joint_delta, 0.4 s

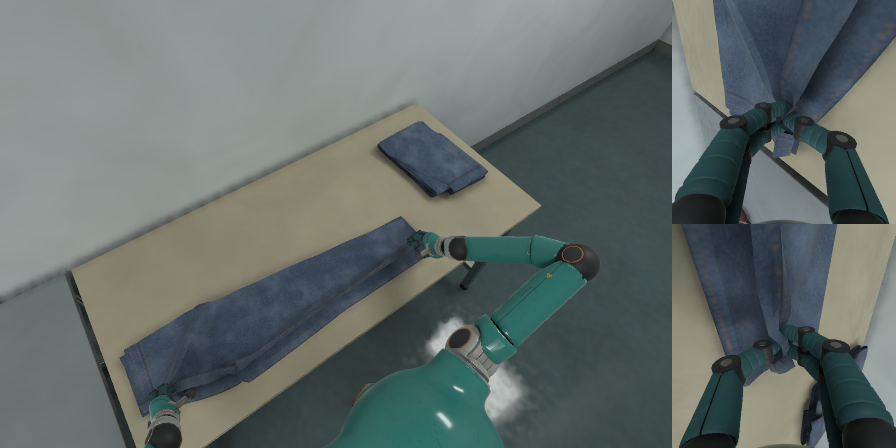R joints 63 128 -64 132 53 -21 67, 463 -444 55, 65 0 -76, 76 -1 65, 0, tips 0 -9 145, 12 5 147, -12 5 147. L joints 69 122 -64 127 -118 26 -119, 494 440 52, 64 -2 -77, -77 -7 -64, 0, tips 0 7 143, 12 -3 146, -12 -3 146. Torso joints 365. Base. Camera 83 204 1195, 44 -34 -83, -59 -81 3

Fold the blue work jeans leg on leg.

R519505459516442506541500t500529481i500476486m500476486 L496510480515455484538500t500475484i500523486m500522487 B500500500
